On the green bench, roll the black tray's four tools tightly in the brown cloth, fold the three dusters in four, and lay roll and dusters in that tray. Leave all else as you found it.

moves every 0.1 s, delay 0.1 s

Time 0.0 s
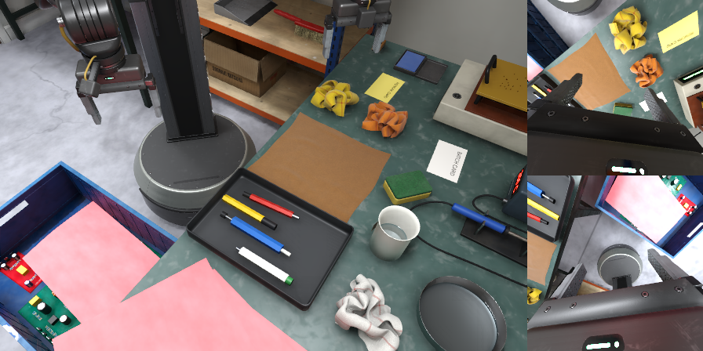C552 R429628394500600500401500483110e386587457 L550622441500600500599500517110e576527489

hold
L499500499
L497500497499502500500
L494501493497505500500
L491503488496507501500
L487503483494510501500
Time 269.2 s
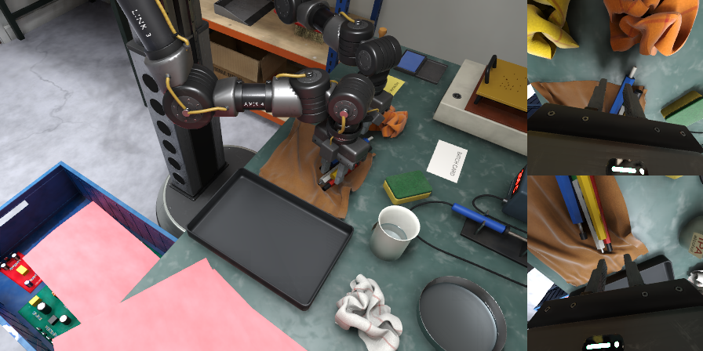C552 R537663382497600496566498425031e463616396 L561668426500600500567500426030e522617494

L507494499500504500500
hold
hold
hold
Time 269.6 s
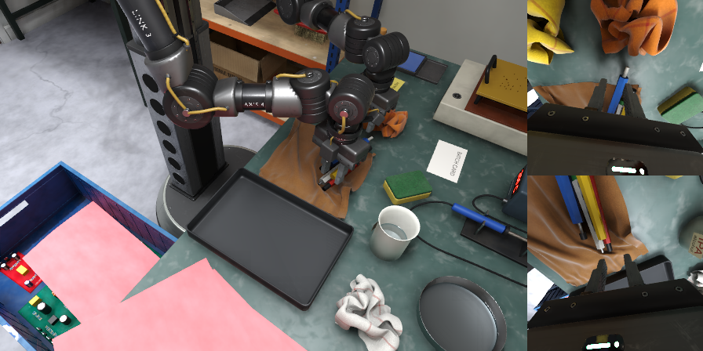C552 R537663382498600496566498425031e463616396 L564666426500600500564500423030e523617492

hold
R492501501500499500494 L492501501500498500496
R484503502501497500500 L484501503500496500493
R480504503501497500493 L480501504500495500500
R481503504501497499493 L480501504500495500493
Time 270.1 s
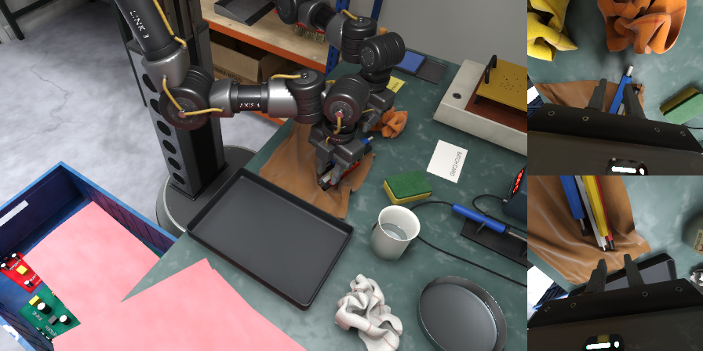C552 R534664382498600496567499426026e460617397 L561666426500600500566500425026e522617493

R482504505501496500500 L481502504500496500494
R483505505501496500493 L482503504500496500493
R482506505501497500500 L483503504500495500500
R482506506501497499500 L483503505500495500497
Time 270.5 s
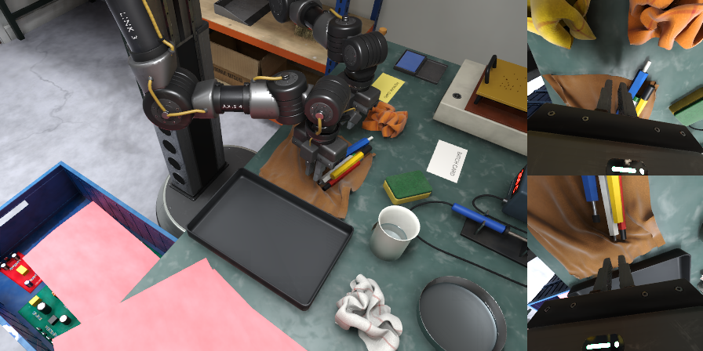C552 R525666385498600498571499430012e450620399 L552667428500600500572500430012e517619499

R481506506501496499500 L482503506500496500500
R480506507501495500496 L481504506500496500500
R480507508501495500500 L482505506500496500500
R480508509500496500500 L483507507500496501500
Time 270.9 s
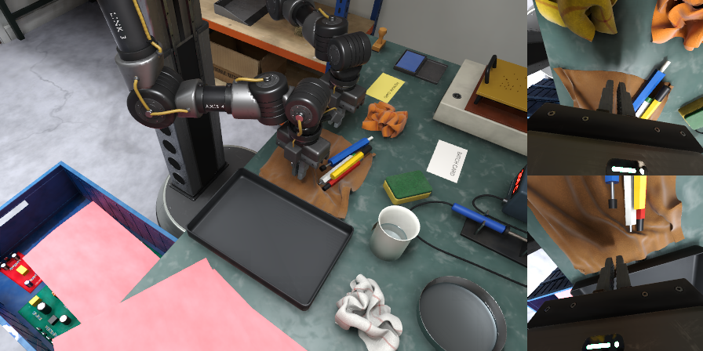C552 R517668388499600499576500435006e441621403 L544669431501600500576499435009e514620503

R480509509500496500500 L483508508500496501500
R482509508501496500497 L484507506500496500497
R486509507501495500500 L486508505500496500500
R490509506500495500500 L490508504500497500500
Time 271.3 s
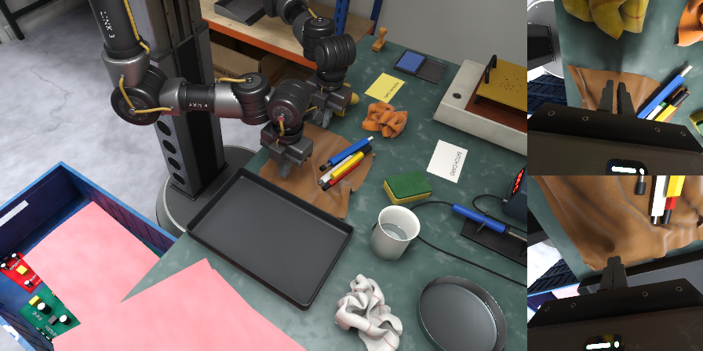C552 R509672391500600500580500439000e433621406 L537672434500600500580500440009e512621508

R493509504 L494508503500498500500
R495509502 L496508502500499500497
R497509502 L496509501
R497509502 L497509501
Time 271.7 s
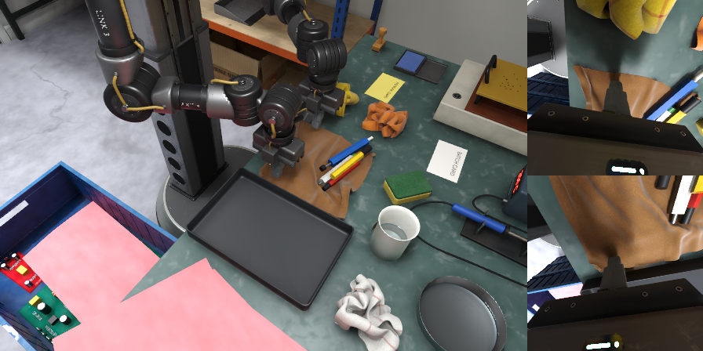C552 R506676393500600499582500442000e431621408 L534676435500600500582500442000e512621510

R498509501 L498509501
R499508501 L498509501
R500505501 L499506500
R500502500 L500502500
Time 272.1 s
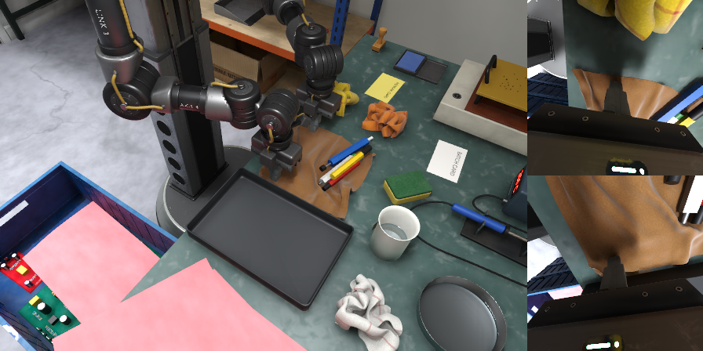C552 R506679393500600500582500442000e430621409 L533679435500600500582500442000e511621510

R499502501 L499502501
R497502501 L498502502
R496502502 L497502503
R494502503 L496502504
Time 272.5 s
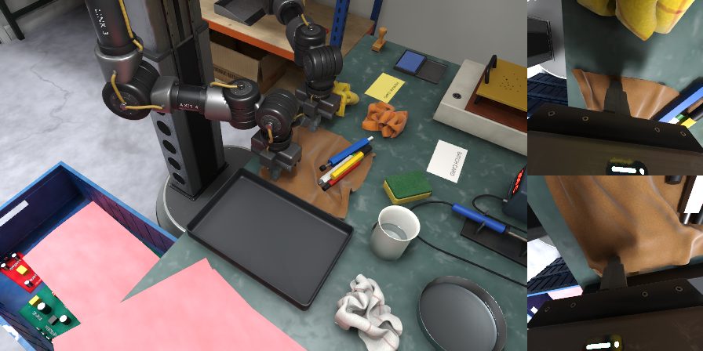C552 R506679393500600499582500442000e430621409 L533679435501600500582499442000e511621510

R492502504 L496502506
R492502504 L496502506
R492502504 L496502506
R492502503 L496502506
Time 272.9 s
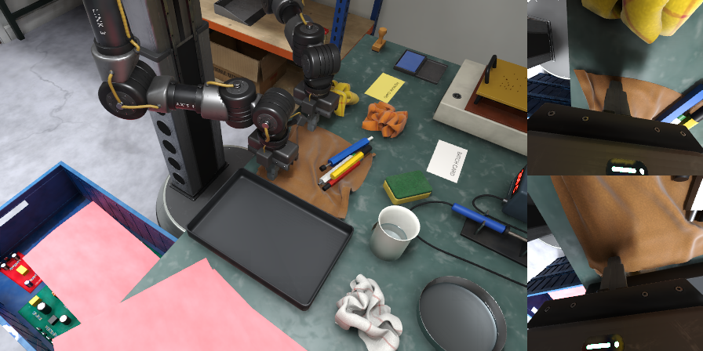C552 R503679395500600499582499442000e427621409 L532679437501600499581499442000e511621512

R493502503 L496502506
R493502503 L496502506
R493502503 L496502505
R494501503501500500506 L496501504501500501510
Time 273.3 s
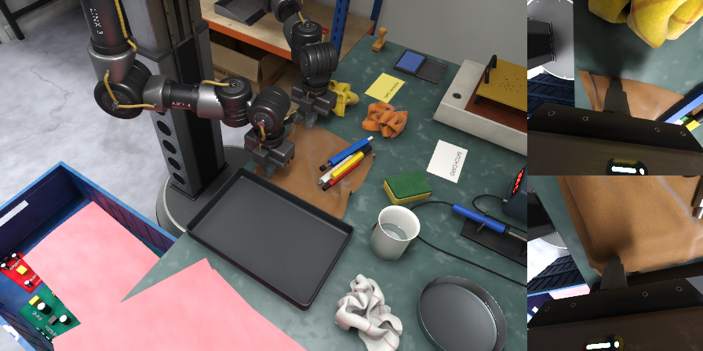C552 R501679396500600499582499442000e425621409 L531679438501600499581499442000e510621514

R496498502 L497498503501500501506
R498495501500500501508 L499495502500501500508
R499493500 L500492501500501500500
R500491499500500500503 L500491500500501500507
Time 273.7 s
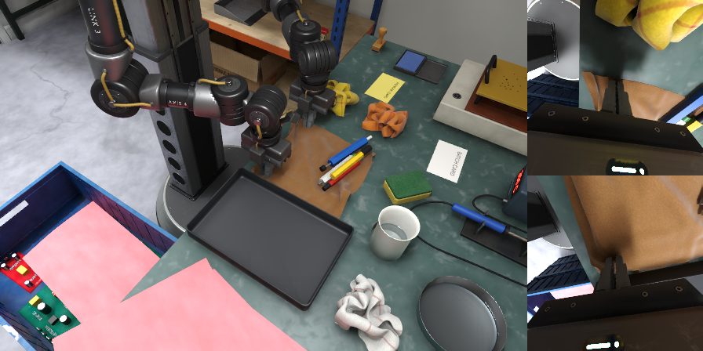C552 R500678396500600500582500442006e424621409 L530678439500600500581499441002e510621515

R500491500 L501491500
R500491500500500500503 L501491500500501500504
R503490498500501500500 L505490499500502500500e505500497
R506489496500502500503 L510489497500504500504
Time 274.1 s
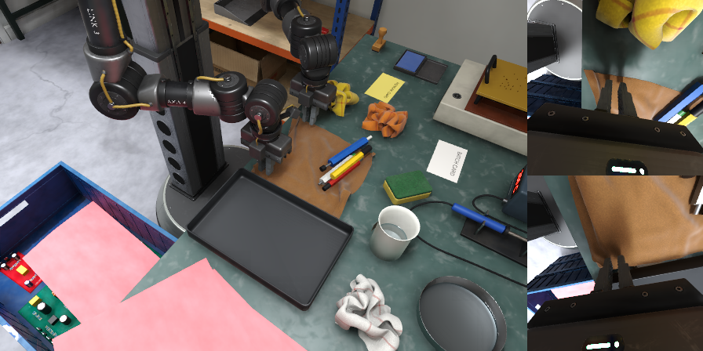C552 R500674396500600500582500442011e424621408 L530674439500600500580500440012e510621514

R511488493500503500500e513501491 L517488495501505500500
R515488490500503500503 L522488492501505500504
R518488487500503500500 L527488489500505500500
R520488486500503500503 L529489489500505500504
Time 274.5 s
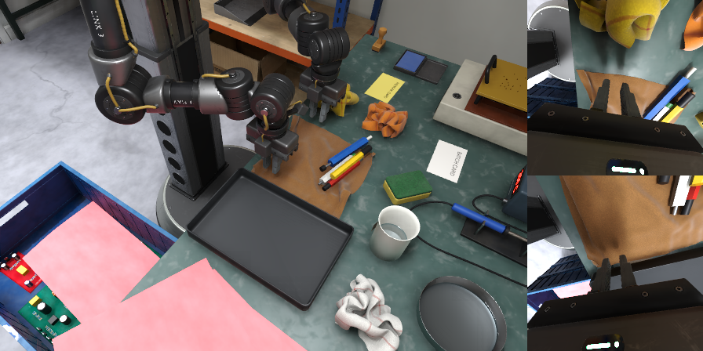C552 R505669392500600500579499439017e430621404 L538669437500600500576500435020e513621509

R520488486500503500500 L527491488500506500500
R518490487500503501500 L525495488500506500500
R517491488500503501500 L522497487500505500500
R517492489500503500504 L519499487500504500504
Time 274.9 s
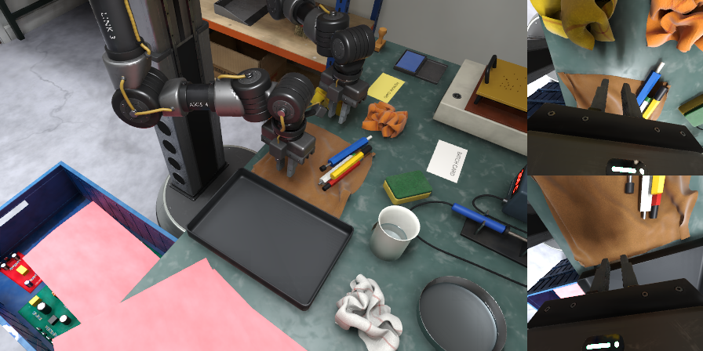C552 R512665387500600500577500436020e437621402 L548666432500600500571500429024e516620502

R515493490500503500500 L517500487500504499500
R515493489500503500500 L517501488500505499500
R516494489500503499500 L517502488500505500500
R516494490500503499504 L516503487500504500503
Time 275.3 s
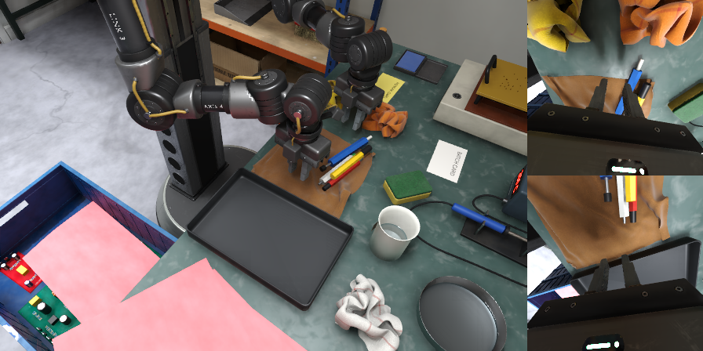C552 R520661382500600500573500432024e447620399 L557666426500600501565500424028e521617493

R515495490500502500500 L515504486499504500500
R514496490500502500500 L513506488499504500500
R509498494500502500500 L509504492500503500500
hold
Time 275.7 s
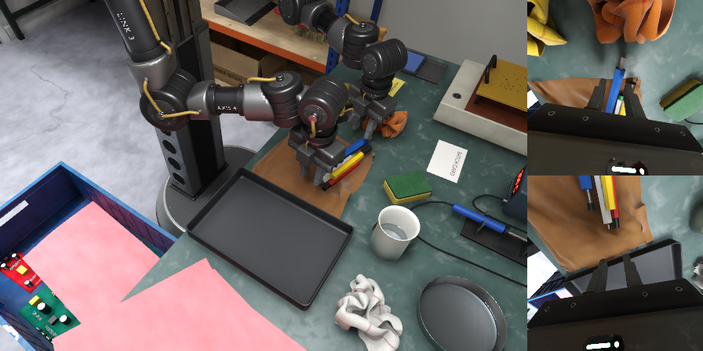C552 R526659378500600500571500430028e453619398 L563668421500600500561500420031e524616488

hold
hold
hold
L501502501500500499500
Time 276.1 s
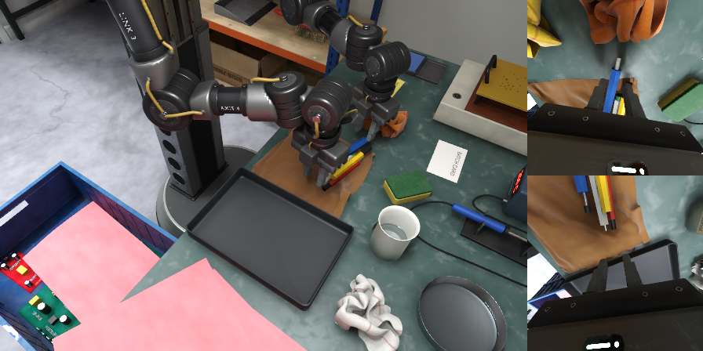C552 R526659377500600500570500429028e453619398 L564668420500600500560500420031e525615487

L503504502
R500500500 L503505503501500499500
L504505503501500498497
L504505503501500498500
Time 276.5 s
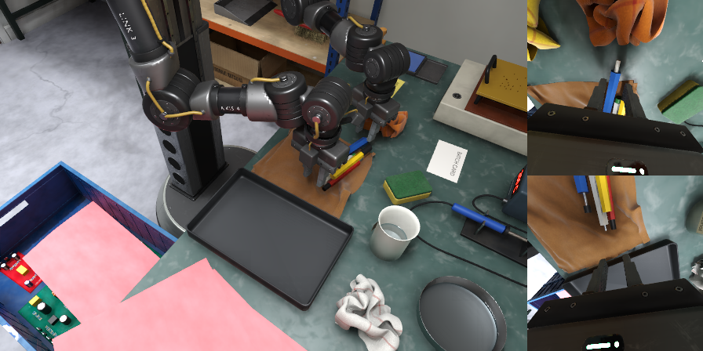C552 R526659377500600500570500429028e453619398 L565670421501600501560500420031e527615488

L504506503501500498500
L504505502
L503504502501500499500
hold
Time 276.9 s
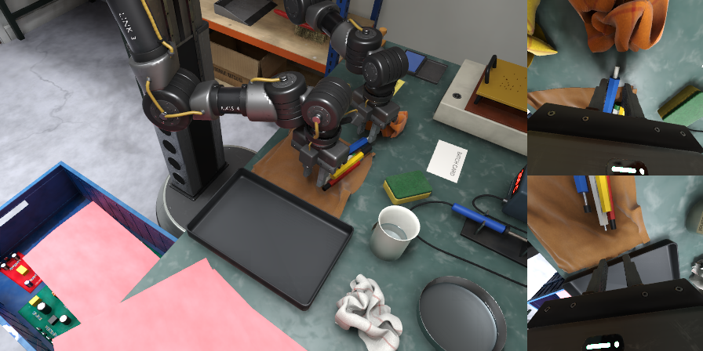C552 R526659377500600500570500429028e453619398 L566672422504600502560500420028e528615489

hold
hold
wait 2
L500502500
L500504500
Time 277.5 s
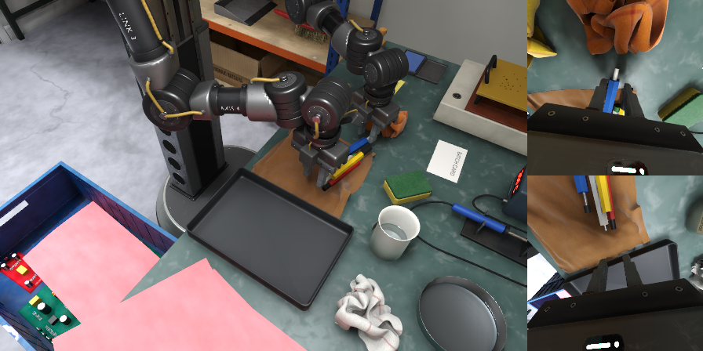C552 R526659377500600500570500429028e453619398 L567672422504600503560500420028e528615489

L500506500
L500507500500499500500
L500507500
L500507500
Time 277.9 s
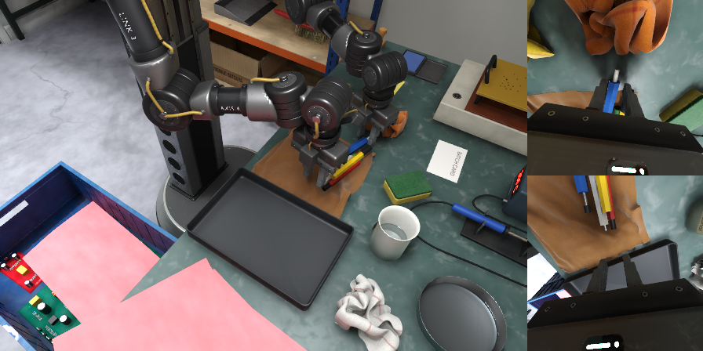C552 R526659377500600500570500429028e453619398 L567675422504600503560500420028e528615489

L500507500
L500507500500499500500
L500506500
L500505500
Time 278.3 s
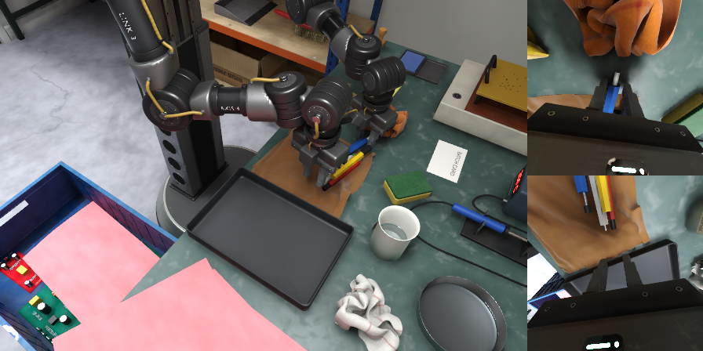C552 R526659377500600500570500429028e453619398 L567678422504600503561500421028e529615489

hold
hold
L500500500500500500492
hold
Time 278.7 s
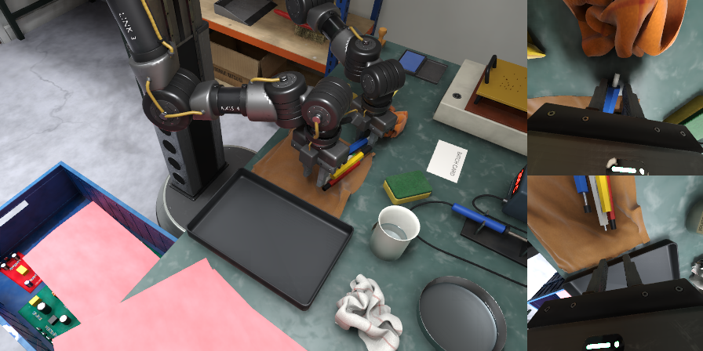C552 R526659377500600500570500429028e453619398 L567679422504600503561500421028e529615489

hold
L500500500500500500492
hold
L500500500500500500492
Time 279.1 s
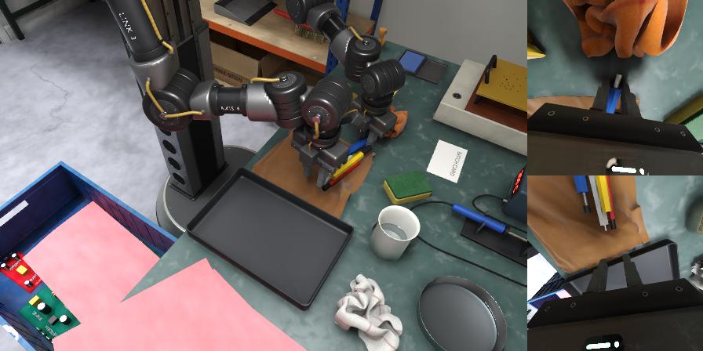C552 R526659377500600500570500429028e453619398 L567679422504600503561500421021e529615489

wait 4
L500499501
L499498501
L499498501500499500500
L499497500
L499497500
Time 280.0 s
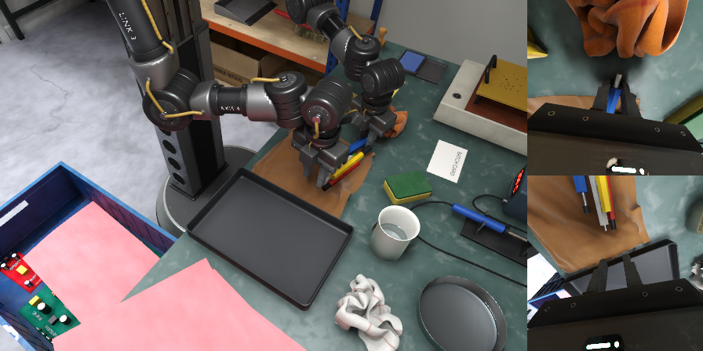C552 R526659377500600500570500429028e453619398 L566678422504600503562500421021e528615489

L499497501
L499498501500499500500
hold
L500499500
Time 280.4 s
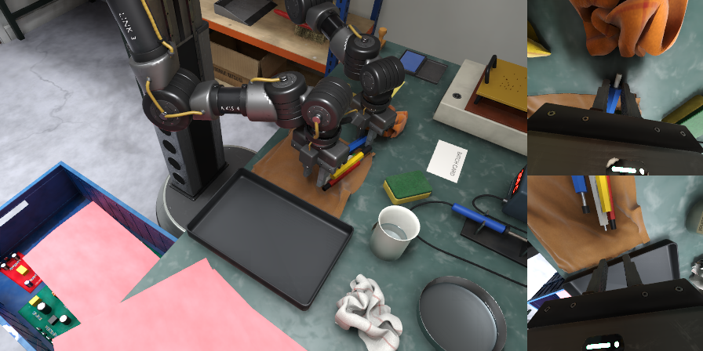C552 R526659377500600500570500429028e453619398 L566677422504600503562500422021e528615489

L500499500
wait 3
L497499502500498500500
L494498503500497500500
L493498504500496500500
L493499505500496500500
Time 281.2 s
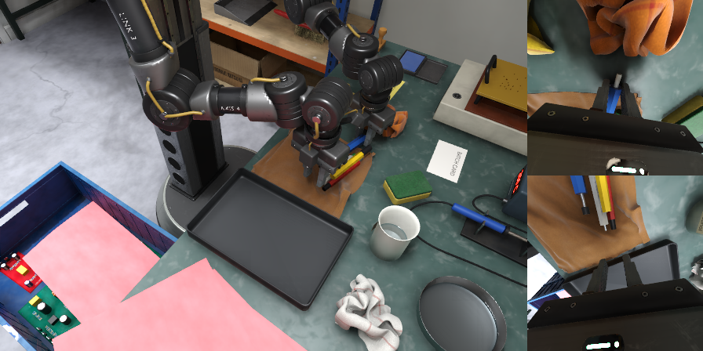C552 R526659377500600500570500429028e453619398 L564677423504600503565500424021e527616491

L492499505500496500500
L491499504500496500500
L489500503500496500500
L487500503500495500500
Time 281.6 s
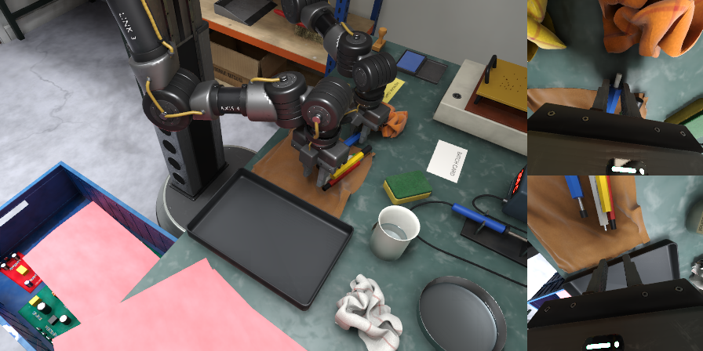C552 R526659377500600500570500429028e453619398 L561676425504600504569500428021e525617494

L485500500500495500500
L482500498500495500500
L482500497500494500500
L483500496500494501500
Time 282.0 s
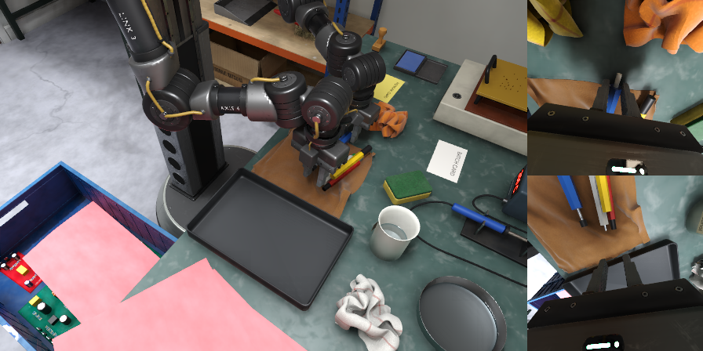C552 R526659377500600500570500429028e453619398 L554677425504600504575500433021e522618495

L485500495500496501500
L486500495500497500500
L486500494500497500500
L487500494500497500500
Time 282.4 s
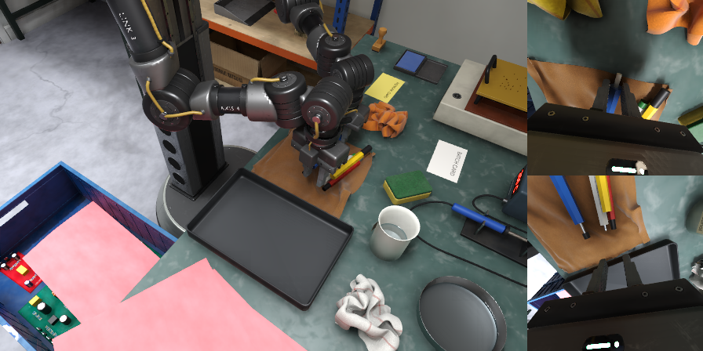C552 R526659377500600500570500429028e453619398 L548677423503600504579500438021e521618494

L489501495500497500500
L492501496500497500500
L495501497
L498501498
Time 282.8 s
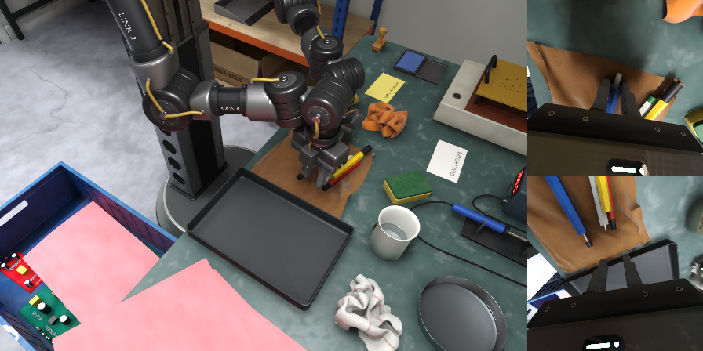C552 R526659377500600500570500429028e453619398 L544677421503600505581500442021e520618493

L498502499
L498503500
L499504500
L500503500
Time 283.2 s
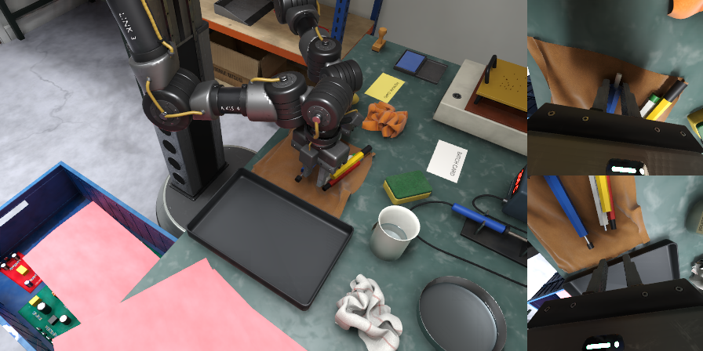C552 R526659377500600500570500429028e453619398 L543678421503600505581500442021e519618493

hold
L500500500500500500510
L499500500500500500508
hold
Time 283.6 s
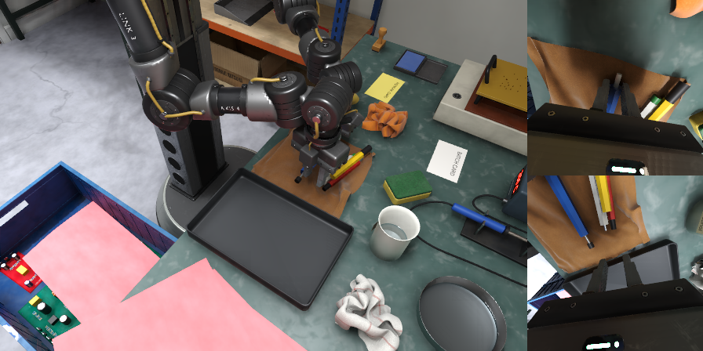C552 R526659377500600500570500429028e453619398 L542679421503600505581500442026e519618493

L500500500
hold
hold
hold
hold
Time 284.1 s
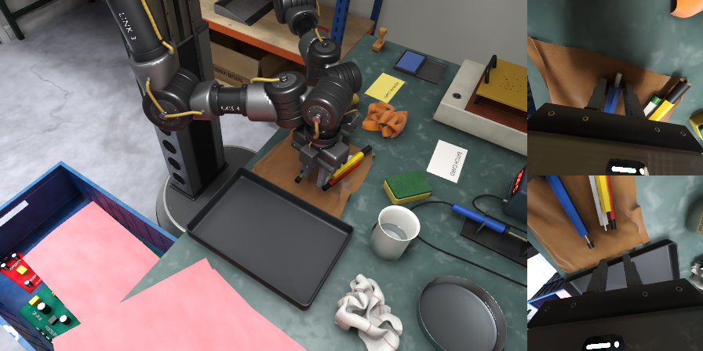C552 R526659377500600500570500429028e453619398 L542679421503600505581500442029e519618493

hold
hold
L500495500
L500491500
L500490501
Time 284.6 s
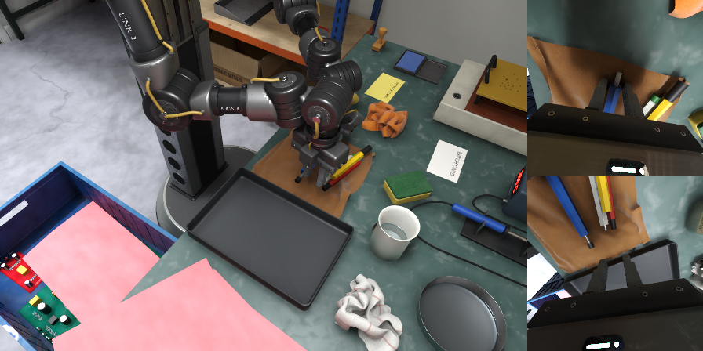C552 R526659377500600500570500429028e453619398 L543677421503600504581500442029e520618493

L500490501501500499500
L500491501
L502492501
L506493500501502500500
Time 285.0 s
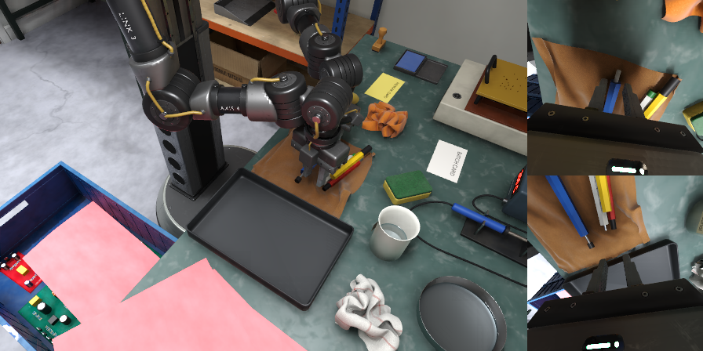C552 R526659377500600500570500429028e453619398 L543674421504600505581500442029e520618493

L512493499502504499500
L518493497502505499500
L523494496501506499500
L523495494501506499500
